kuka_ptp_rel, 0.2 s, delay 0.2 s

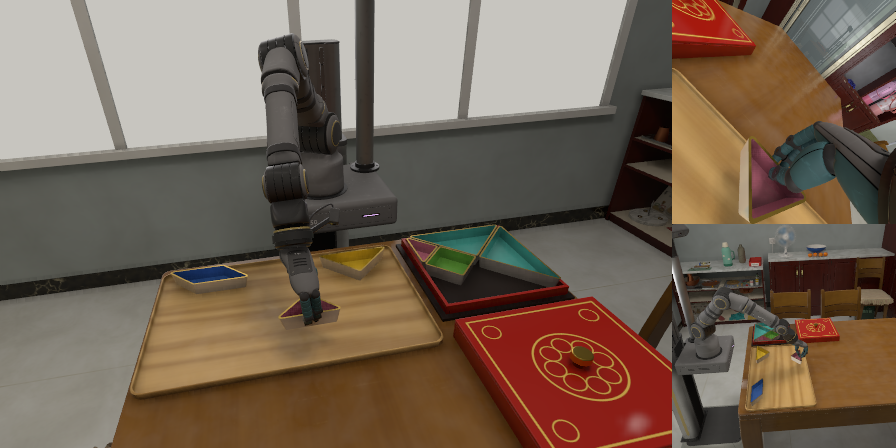R joints 32 35 21 94 -7 20 -12, 582 -102 874, -5 0 -100, 100 0 -5, 0, tips 14 32 104, 21 43 104, 6 43 105. Torso joints 503. Base. Camera 1102 -145 1324, -87 15 -48, 19 98 -4

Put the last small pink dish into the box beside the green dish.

PTP_REL {A1 -10.89, A2 -3.02, A3 -5.84, A4 3.79, A5 -3.20, A6 -1.42, A7 9.74}
